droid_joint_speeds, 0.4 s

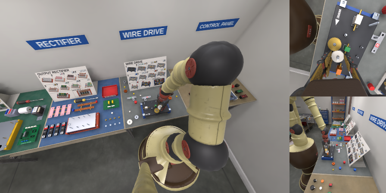R joints 8 -4 39 123 0 22 -117, 368 -48 921, 0 0 -100, 94 33 0, 43. Torso joints 254. Base. Camera 40 176 1730, 50 -12 -86, -23 -97 0

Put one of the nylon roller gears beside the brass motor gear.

[0.00, 0.00, 0.00, 0.00, 0.00, 0.00, 0.00, 0.56, 0.000, 0.000, 0.000, 0.000]
